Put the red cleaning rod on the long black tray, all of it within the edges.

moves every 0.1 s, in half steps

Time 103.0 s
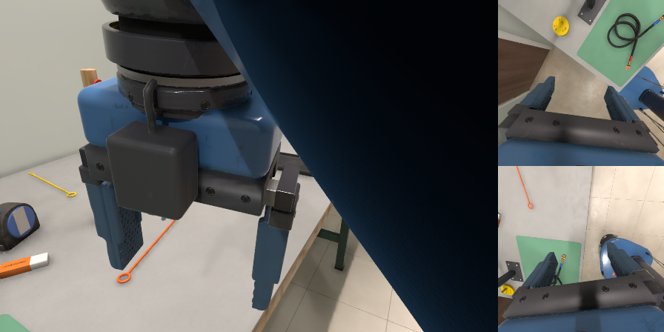C523 R491540292492599513597511476094e528507216 L392513219485597518598516493094e454482155

hold
B500499500
B499496502
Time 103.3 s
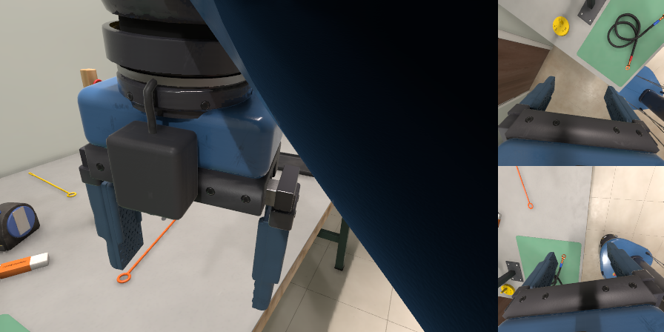C523 R491540292492599513597511476094e528507217 L392513219485597518598516493094e454482155

B497491503
B496487504
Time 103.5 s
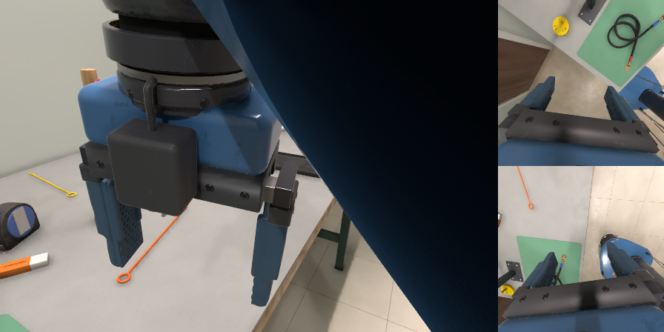C523 R491540293492599513597510477094e529507218 L392513219485597518598516493094e455482156

B495483506
B494479508
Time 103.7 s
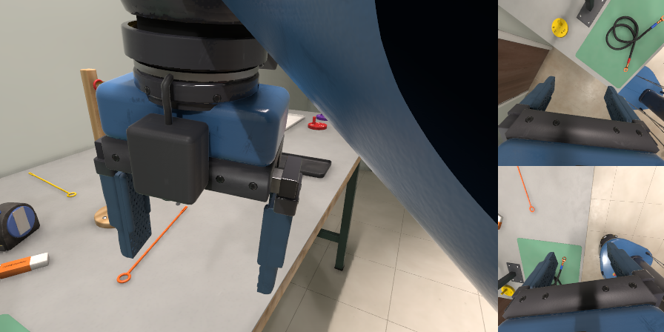C523 R492540296492599513597511478094e531507221 L394513221485597518599516494094e457482159

B492475509
B491472510
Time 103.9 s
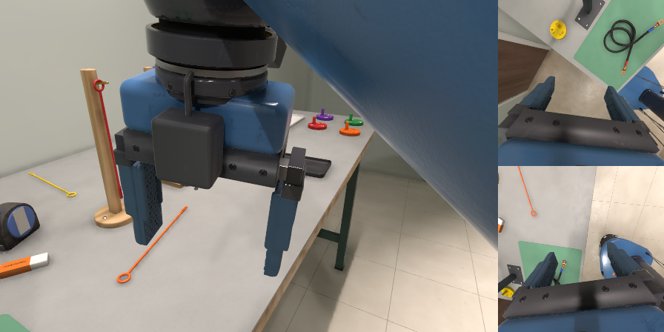C523 R493540300492599513597511479094e533507226 L397513224485597517599516495094e460482162

B491468511
B490465512
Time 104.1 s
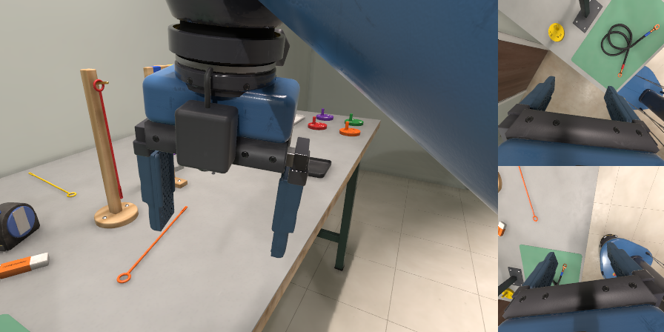C523 R495540306492599513598511481094e536507232 L400513228485597517599516497094e464482167

B489462514
B488460515
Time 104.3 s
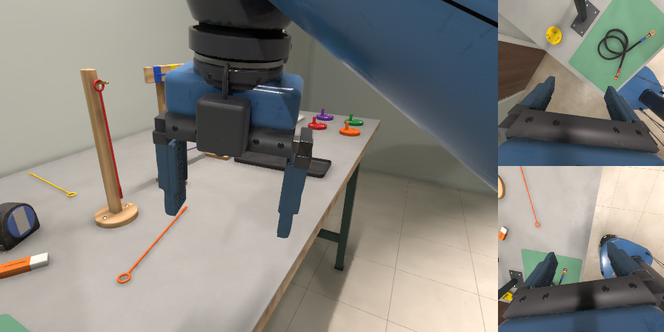C523 R497540312492599512598511483094e539507239 L403513232484597517599516499094e469482173

B488458515
B487456516
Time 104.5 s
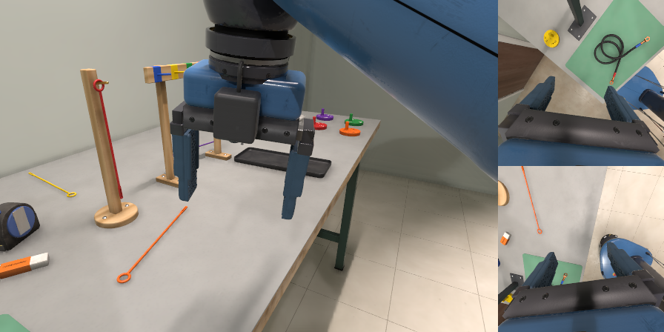C523 R498540320491599512598511485094e542507248 L407513237484597516599516501094e474482180

B487454516
B486453517
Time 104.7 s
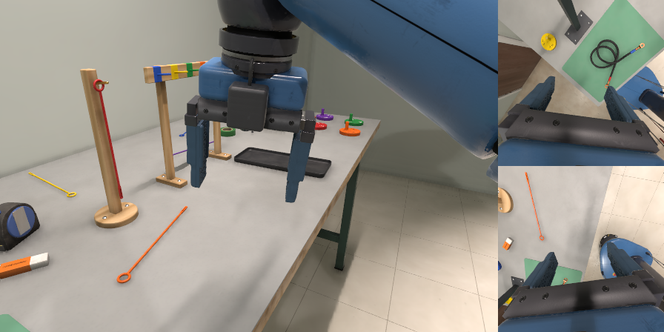C523 R500540327491599512599511487094e546507257 L410513243483597516599516504094e479482187

B486452517
B486451517
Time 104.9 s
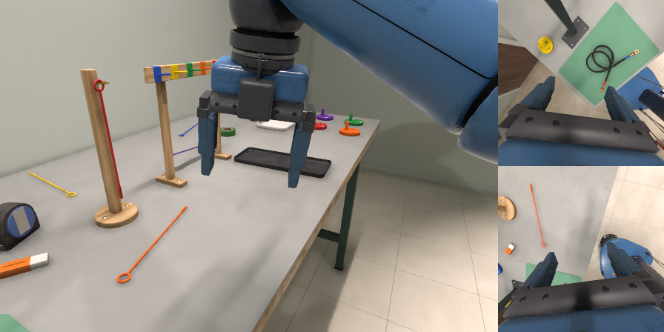C523 R502540336491599512599511490094e549507267 L414513249483597515598516507094e485482195

B486452517
R500500500 L500500500 B486452517
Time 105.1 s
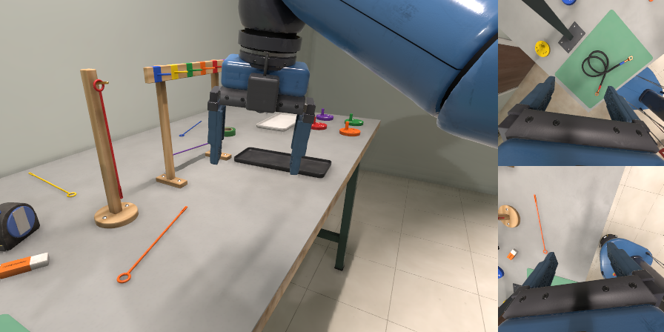C523 R503540345490599511599511493094e553507276 L418513256483597515598516509094e490482203

B487453517
B487454517
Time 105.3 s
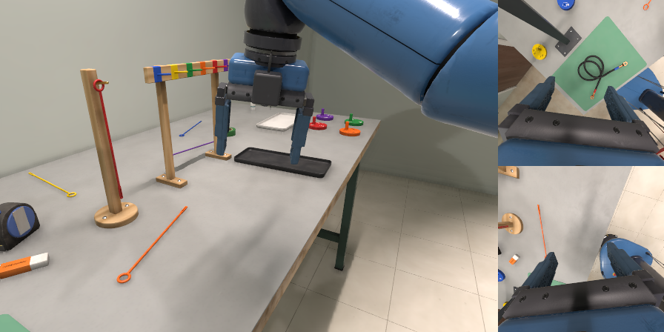C523 R504540353490599511599511495094e555507286 L422513262482597514598516512094e495482211

B487456516
B487457515
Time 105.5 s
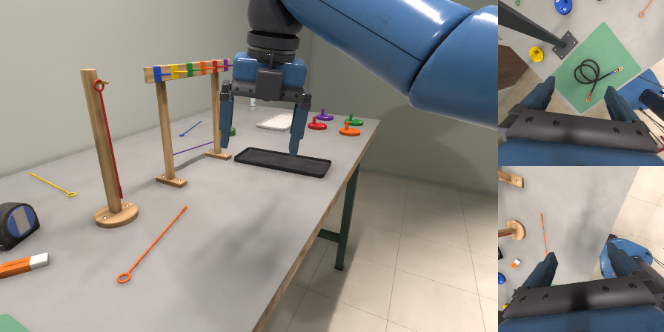C523 R505540361490599511599511498094e558507295 L425513268482597514598516514094e499482219

B488460514
B489462514
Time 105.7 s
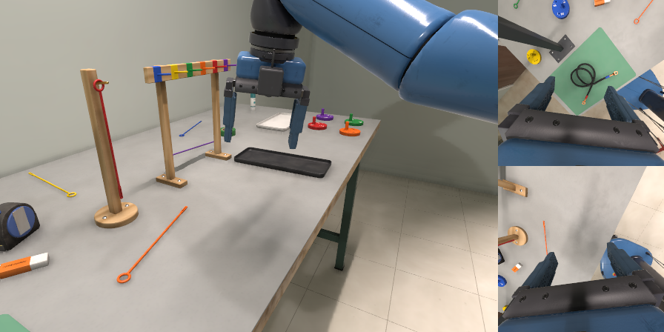C523 R506540368489599511599511500094e560507304 L427513273481597514597516517094e503482226

B490465513
B491468511
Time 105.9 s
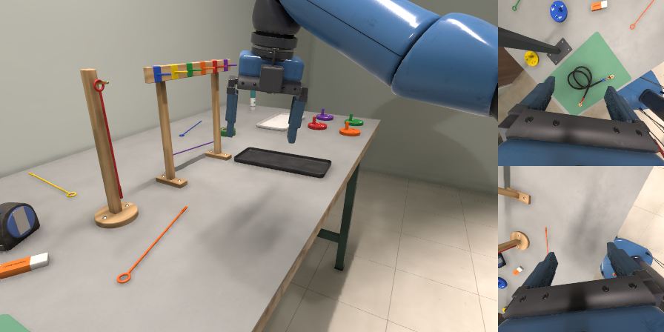C523 R506540375489599510599511502094e562507311 L430513278481597513597516519094e506482233

B492471510
B492474509
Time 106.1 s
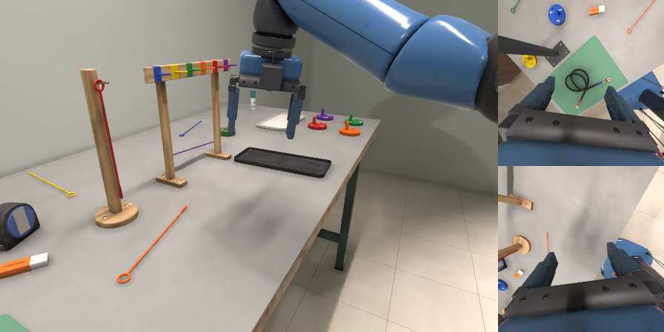C523 R506540380489599510599511504094e563507318 L431513282481597513597516520094e508482238

B493479508
B495483506
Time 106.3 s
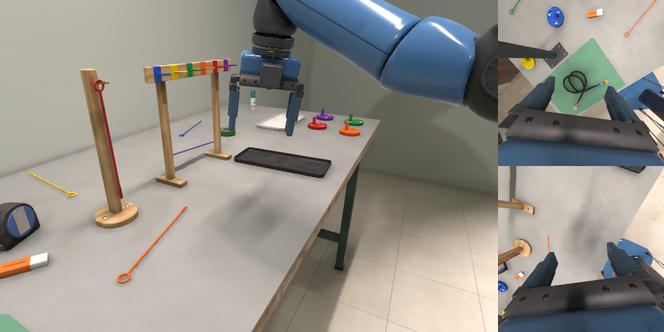C523 R506540384489599510599511505094e564507322 L433513285481597513596516521094e510482242

B496486505
B497490503
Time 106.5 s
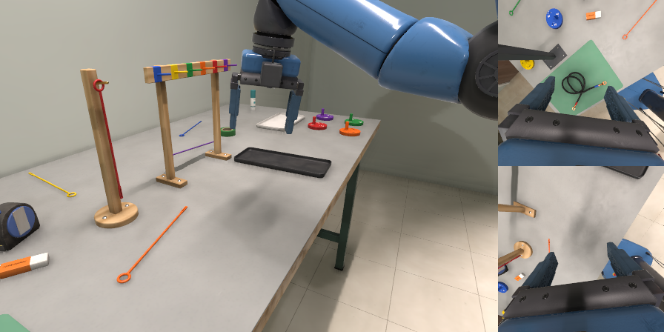C523 R506540387489599510599511506094e564507325 L434513287481597512596516522094e511482245

B499495502
hold
